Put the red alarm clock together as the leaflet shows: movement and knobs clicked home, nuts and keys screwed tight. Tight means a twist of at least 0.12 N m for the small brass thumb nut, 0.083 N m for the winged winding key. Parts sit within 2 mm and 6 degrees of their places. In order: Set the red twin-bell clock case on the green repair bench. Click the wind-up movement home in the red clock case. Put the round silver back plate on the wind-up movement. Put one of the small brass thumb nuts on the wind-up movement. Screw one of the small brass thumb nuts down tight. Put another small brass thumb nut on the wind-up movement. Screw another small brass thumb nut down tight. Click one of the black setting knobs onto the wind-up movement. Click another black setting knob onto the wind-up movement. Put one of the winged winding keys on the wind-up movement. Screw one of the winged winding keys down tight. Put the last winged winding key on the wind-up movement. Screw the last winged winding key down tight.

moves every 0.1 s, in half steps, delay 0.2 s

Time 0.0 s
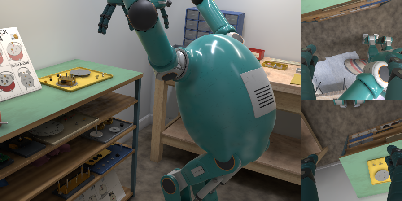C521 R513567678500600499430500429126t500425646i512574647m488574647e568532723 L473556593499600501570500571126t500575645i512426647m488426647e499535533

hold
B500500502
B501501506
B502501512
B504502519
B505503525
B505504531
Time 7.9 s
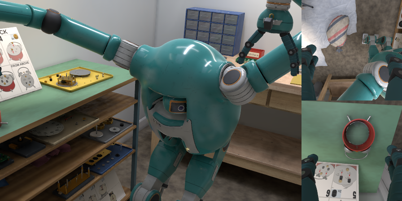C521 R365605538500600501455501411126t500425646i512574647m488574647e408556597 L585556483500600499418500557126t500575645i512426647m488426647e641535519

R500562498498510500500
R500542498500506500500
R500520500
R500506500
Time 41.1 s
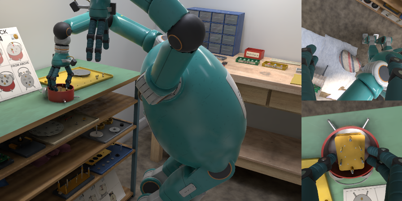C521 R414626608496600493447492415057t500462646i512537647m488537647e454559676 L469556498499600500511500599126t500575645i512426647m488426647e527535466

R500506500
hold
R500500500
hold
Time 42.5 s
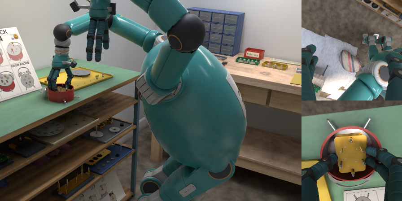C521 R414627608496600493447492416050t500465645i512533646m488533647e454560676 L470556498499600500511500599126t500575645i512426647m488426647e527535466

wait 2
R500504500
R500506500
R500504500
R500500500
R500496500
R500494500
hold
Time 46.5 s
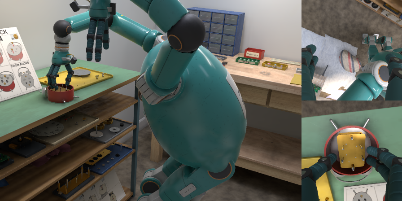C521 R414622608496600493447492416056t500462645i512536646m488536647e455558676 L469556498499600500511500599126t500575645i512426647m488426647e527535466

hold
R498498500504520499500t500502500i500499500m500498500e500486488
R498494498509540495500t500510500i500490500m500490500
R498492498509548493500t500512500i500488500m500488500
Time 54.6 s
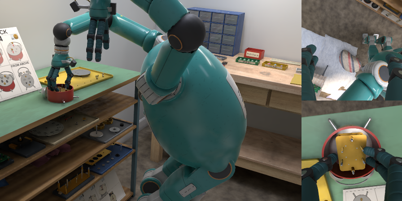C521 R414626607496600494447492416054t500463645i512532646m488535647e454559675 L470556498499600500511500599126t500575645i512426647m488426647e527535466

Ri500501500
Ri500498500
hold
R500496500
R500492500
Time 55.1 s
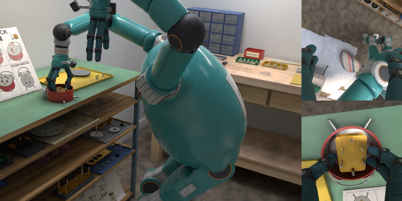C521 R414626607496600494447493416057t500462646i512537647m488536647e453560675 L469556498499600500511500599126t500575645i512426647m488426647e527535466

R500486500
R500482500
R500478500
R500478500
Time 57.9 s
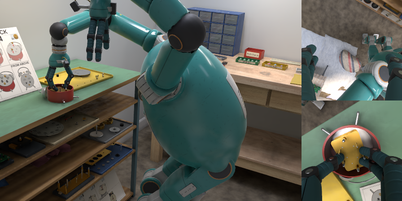C521 R414625607499600500420499440027t500477645i512522646m488521646e453557670 L470556498499600500511500599126t500575645i512426647m488426647e527535466

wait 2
R500508500t500498501i500501501m500502501
R502496500t500493501i500507501m500507501
R502486500t500487501i500513501m500513501
R500476500t500487500i500514500m500514500
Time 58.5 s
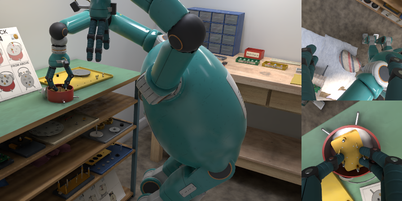C521 R414624607500600500420500440034t500474646i512525647m488524647e452557670 L469556498499600500511500599126t500575645i512426647m488426647e527535466

R500472500
R500478500500496500500
R500494498497480504500t500498500m500503500
R502510498493460507500i500501500e504506517
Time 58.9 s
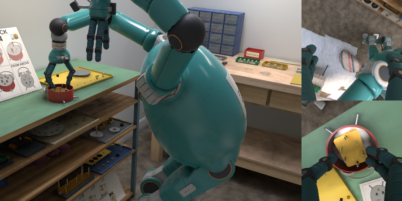C521 R414620607500600500421500439056t500463645i512536647m488536647e453555670 L470556498499600500511500599126t500575645i512426647m488426647e527535466

R502518500493454507500m500501500
R500518500493458505500
R500512500496476503500
R500504500498492502500
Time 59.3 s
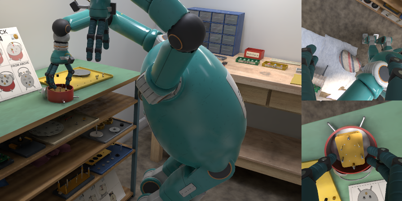C521 R414623606496600494443493418057t500462646i512536647m488537647e454557674 L470556498499600500511500599126t500575645i512426647m488426647e527535466

R500500500
hold
R500502500
R500508500
R500514500
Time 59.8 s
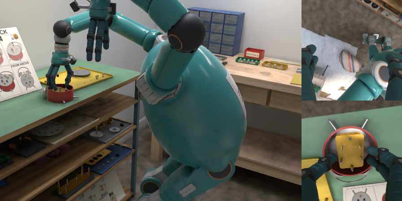C521 R414623607495600493446492416057t500462646i512536647m488537647e454558675 L469556498499600500511500599126t500575645i512426647m488426647e527535466

R500516500
R500514500
R500510500
R500506500
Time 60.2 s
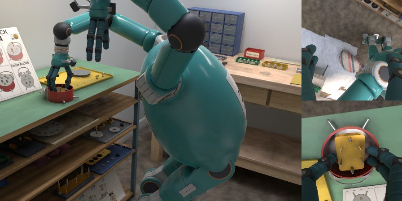C521 R414626607496600493446492416057t500462646i512536647m488537647e454559675 L469556498499600500511500599126t500575645i512426647m488426647e527535466

R500504500
hold
hold
hold
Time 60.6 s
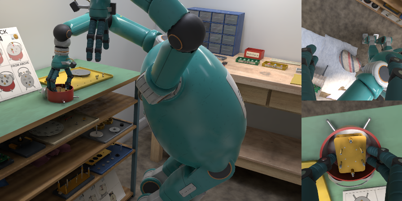C521 R414627607495600493446492416057t500462646i512536647m488537647e453560675 L469556498499600500511500599126t500575645i512426647m488426647e527535466

Rt500505500i500495500m500495500
hold
Rt500505500i500495500m500495500
Rt500503499i500499499m500499499
Rt500507498i500496499m500497499
Rt500510498i500493499m500494499
Rt500510498
Rt500511498i500492499m500492499
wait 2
R498504500
hold
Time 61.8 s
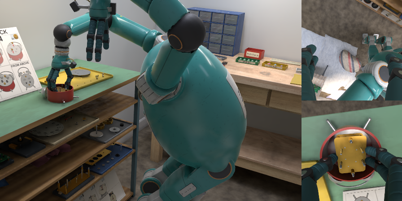C521 R414627607495600493446492416051t500465645i512533646m488533646e453560675 L470556498499600500511500599126t500575645i512426647m488426647e527535466

hold
R500498500502500498500
R500494500
R500494498
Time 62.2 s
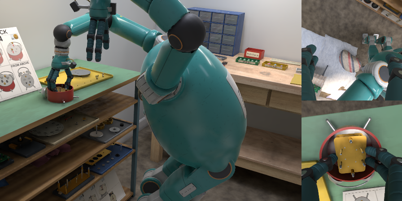C521 R414627607496600493446492416051t500465645i512533646m488533646e453560675 L470556498499600500511500599126t500575645i512426647m488426647e527535466

R500494500
Rt500508499i500495500m500496500
R498502500t500503500i500499500m500498500
Rt500501500i500499500
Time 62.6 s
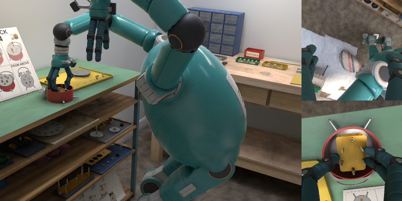C521 R414626607496600494446493416044t500469645i512530646m488531646e453559675 L470556498499600500511500599126t500575645i512426647m488426647e527535466

Rt500502500
R498496500t500501500i500501500
R500492500
R500500500t500503500i500498500m500496499
R500512500i500498500m500498500
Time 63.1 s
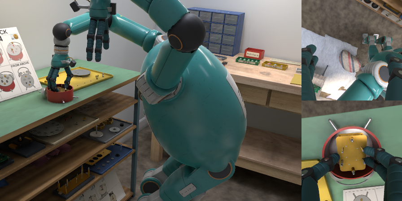C521 R414625607496600494446493416045t500469645i512530646m488531646e453559674 L469556498499600500511500599126t500575645i512426647m488426647e527535466

R500512500t500498500i500501500m500501500
Rt500498501
Rt500497501
hold
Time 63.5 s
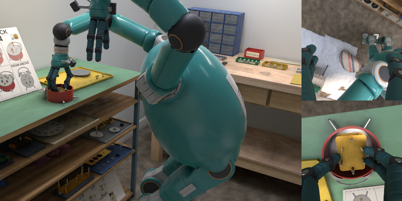C521 R414626607496600494446493416045t500469645i512531646m488532646e453560674 L470556498499600500511500599126t500575645i512426647m488426647e527535466

Rt500492501i500505500m500504500
Rt500490501i500506500m500505500
Rt500490501
Rt500496500
Rt500499500
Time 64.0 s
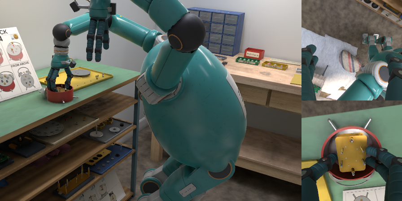C521 R414627606496600494446493416057t500461646i512535646m488535646e453560674 L469556498499600500511500599126t500575645i512426647m488426647e527535466

Rt500501500
Rt500501500
R500496500t500501500
R500492500t500501500
R500486500e506486501
R500482500
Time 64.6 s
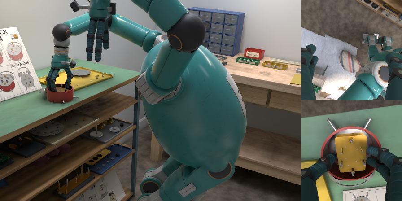C521 R414626606496600494446493416058t500462646i512536646m488536646e453560674 L469556498499600500511500599126t500575645i512426647m488426647e527535466

R500478500
R500478500
R500486500
hold
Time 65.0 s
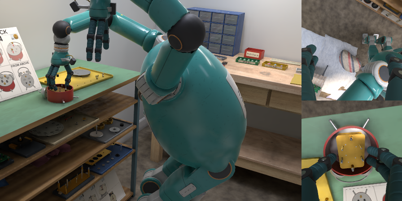C521 R414621607496600494446493416057t500462646i512536646m488536646e454557674 L469556498499600500511500599126t500575645i512426647m488426647e527535466

hold
hold
R500496500502520498500t500509499i500492500m500492500
R498494500505538495500t500512499i500488500m500488500
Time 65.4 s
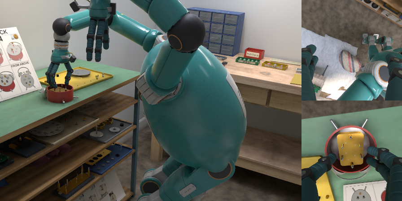C521 R414621607496600494444493417057t500462646i512536646m488536646e454557674 L469556498499600500511500599126t500575645i512426647m488426647e527535466

R498492500507546493500t500512500m500488500
R498494500507544493500t500501500i500499500m500499500
R498496500504528497500t500504499i500497499m500497499
Rt500501500i500499500m500499500
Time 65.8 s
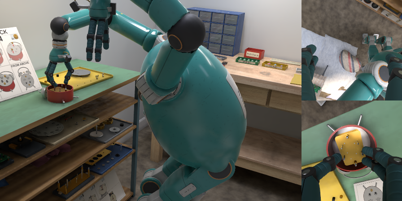C521 R413619607500600499423499436035t500473645i512526646m488526646e453555670 L469556498499600500511500599126t500575645i512426647m488426647e527535466

Rt500505500i500496500m500496500
R502500500500500500500t500507498i500495499m500494499
Rt500502500i500498500m500498500
R500502500t500501500m500499500
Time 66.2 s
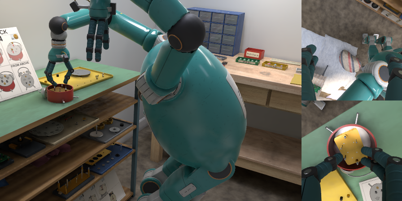C521 R414619607500600500420500440028t500478644i512523646m488522646e453555670 L469556498499600500511500599126t500575645i512426647m488426647e527535466

R498510500t500498502i500499501m500500501e500498498
R500518500t500501500i500499500m500499500
R500520500t500500501i500499501m500500501
R500520500
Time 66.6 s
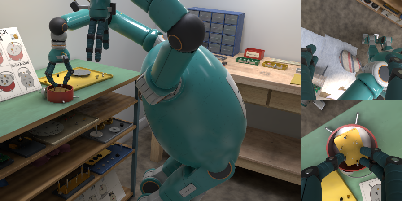C521 R414622607500600500420500440028t500477645i512522646m488522646e453555670 L469556498499600500511500599126t500575645i512426647m488426647e527535466

R500518500
R500516500
R500518500
R500522500
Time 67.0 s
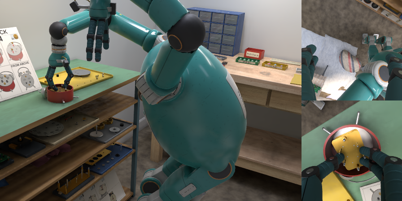C521 R413625607500600500420500440028t500477646i512522647m488522647e452557670 L469556498499600500511500599126t500575645i512426647m488426647e527535466

R500524500
Rm500500499
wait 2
R500510500t500495500i500505500m500504500
R500496500t500485500i500515500m500513501
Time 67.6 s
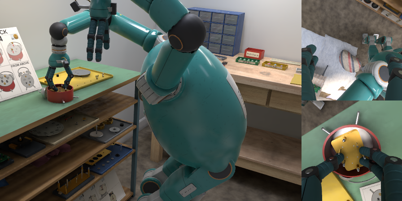C521 R413625607500600500420500440028t500477645i512522646m488522646e452557670 L470556498499600500511500599126t500575645i512426647m488426647e527535466

R500484500t500480500i500520500m500514501
R502474500t500485500i500516500
R502474500t500495500i500506500m500506500
R500478500500496502500t500501500i500499500
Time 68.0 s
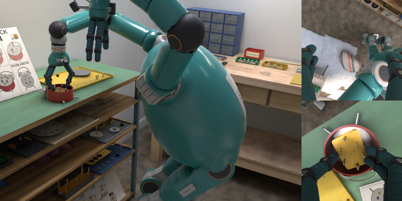C521 R414621607500600500420500440061t500459645i512539647m488535647e453556670 L470556498499600500511500599126t500575645i512426647m488426647e527535466

R500494498497480504500t500503500e505494507
R502510498493460505500
R502518500493454507500
R500520500493458507500
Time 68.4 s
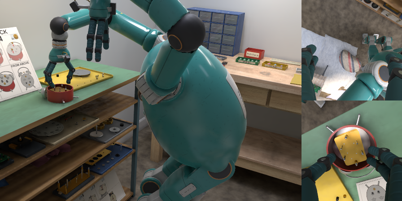C521 R414621606497600496433496426059t500462645i512538647m488537647e454555672 L470556498499600500511500599126t500575645i512426647m488426647e527535466

R498512500496476503500
R500504500498492500500
hold
hold
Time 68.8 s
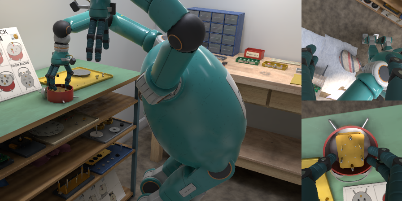C521 R414623606496600493446492416058t500462645i512538647m488537647e454558675 L469556498499600500511500599126t500575645i512426647m488426647e527535466

R500508500
R500516500
R500518498
R500514500
R500510500
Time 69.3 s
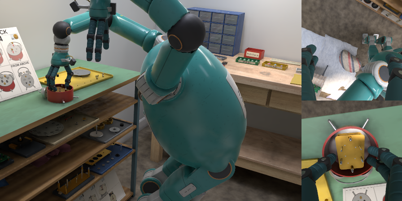C521 R414625606496600493446492417058t500462645i512538647m488537647e453560675 L469556498499600500511500599126t500575645i512426647m488426647e527535466

R500506500
R500504500
Re502492498
hold
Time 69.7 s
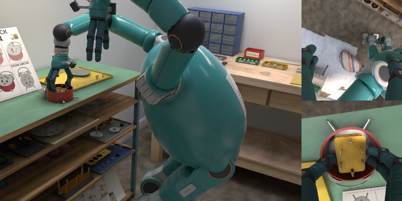C521 R414627606496600493445492417058t500462645i512537647m488537647e453560675 L469556498499600500511500599126t500575645i512426647m488426647e527535466

hold
Rt500504500i500496500m500496500
Rt500505500i500495500m500495500
Rt500505500m500495500
Rt500502500i500499500m500499500
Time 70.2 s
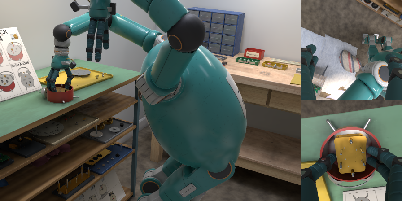C521 R414627606496600493446492417055t500463645i512535647m488536647e453559674 L469556498499600500511500599126t500575645i512426647m488426647e527535466

Rt500506499i500497499m500497499
Rt500510498i500494499m500494498
hold
Rt500511498i500492499m500492499
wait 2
R500504500t500511498
R500506500
R500502500
R500498500
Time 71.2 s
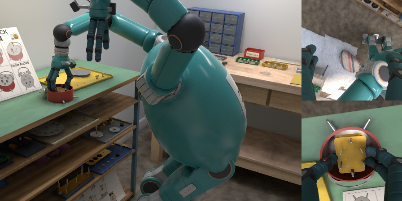C521 R414627606496600493446492417051t500465645i512533646m488533646e453559675 L470556498499600500511500599126t500575645i512426647m488426647e527535466

R500496500
R500494500
hold
hold
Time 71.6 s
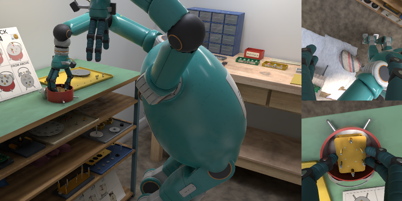C521 R414626606496600493446492417047t500466645i512531646m488531646e454559675 L469556498499600500511500599126t500575645i512426647m488426647e527535466

Rt500508499i500494499m500492499
Rt500507499i500495499m500493499
R498500498t500505500i500496500m500495499
R500492498t500504500i500497500m500496499
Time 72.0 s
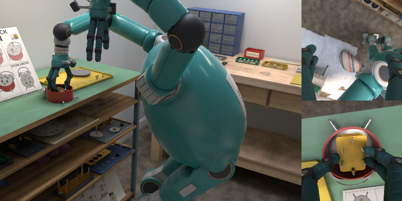C521 R414626606496600493445492417045t500468645i512530646m488531647e454559674 L470556498499600500511500599126t500575645i512426647m488426647e527535466

R500488500t500503500i500499500m500497500
R500500500i500499500
R500514502t500501500i500499500m500497500
R500514502t500497500i500503500m500502500
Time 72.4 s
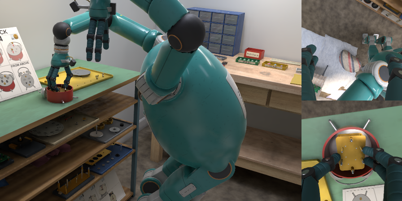C521 R414625606496600493446492417041t500471645i512528646m488530647e454558674 L469556498499600500511500599126t500575645i512426647m488426647e527535466

Rt500496501
R500512500t500495501
Rt500494502
R500512502500500500500t500490502i500504500m500503500
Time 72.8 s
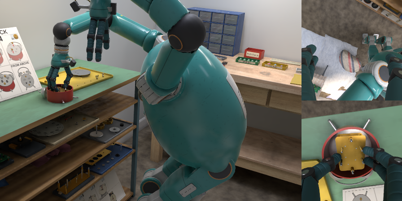C521 R414625606496600493446492417042t500471644i512530646m488531647e453559674 L470556498499600500511500599126t500575645i512426647m488426647e527535466

Rt500487502i500506500m500505500
Rt500485502
Rt500485501
R502508502t500489500
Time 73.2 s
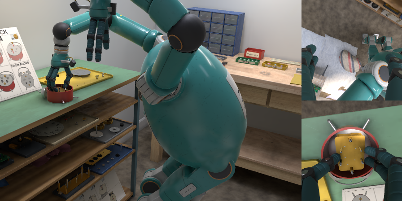C521 R414626606496600494446493416053t500464645i512535646m488535647e453559674 L470556498499600500511500599126t500575645i512426647m488426647e527535466

Rt500498500
Rt500502500i500499500m500499500
Rt500507499i500496500m500496499
Rt500511498i500493499m500493499
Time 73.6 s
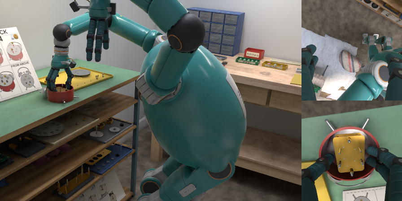C521 R414627606496600493446492417060t500458646i512535646m488536647e453559674 L469556498499600500511500599126t500575645i512426647m488426647e527535466

Rt500511498
Rt500500501i500504501m500504501
Ri500506501m500506501
Rt500498501i500507501m500506501
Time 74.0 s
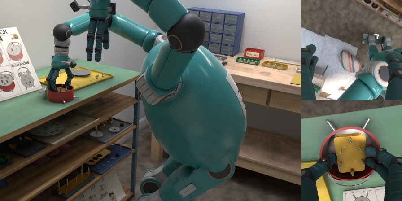C521 R414627606496600493445492417050t500464645i512531646m488532646e453559674 L470556498499600500511500599126t500575645i512426647m488426647e527535466

R498496500i500503500m500503500
R500492500
R500486500i500499500m500499500
R500482500
